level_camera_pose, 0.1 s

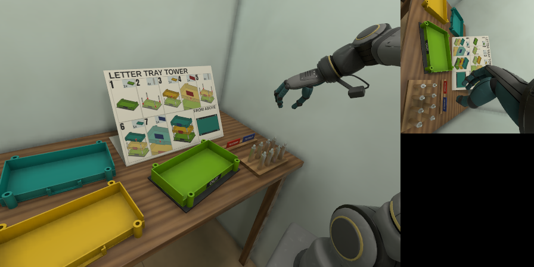R 273 192 534, 8 92 38, -97 -1 22, 24, tips 13 21 104, 20 58 105, 5 57 105. Camera 450, 6 51 86, 99 -12 0
R568548384508592538403499522024t500500500i500500500m500500500

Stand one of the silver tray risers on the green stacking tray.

R564552382501586551400500503024m500499500
